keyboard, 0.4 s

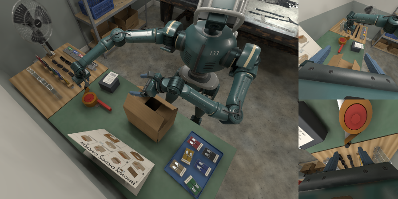R -492 823 655, -26 94 21, -63 0 -78, 59. L -75 588 451, -81 44 38, 42 0 91, 105. Base. Camera 1830, -3 85 52, 100 3 0

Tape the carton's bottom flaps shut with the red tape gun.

B 0 59 1.5
